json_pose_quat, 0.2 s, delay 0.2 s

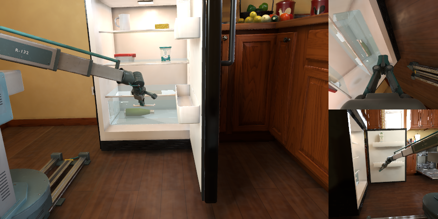R 630 -551 450, 68 0 -73, -69 33 -64, 0. Base. Camera -853 -754 812, 96 4 -26, 4 -100 -3
{"arm": {"position": [0.630, -0.551, 0.450], "rotation": [0.298, -0.541, 0.758, -0.210], "gripper": 0.000}, "base": [0.000, 0.000, 0.000]}

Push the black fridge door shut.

{"arm": {"position": [0.502, -0.583, 0.498], "rotation": [0.335, -0.522, 0.760, -0.196]}}
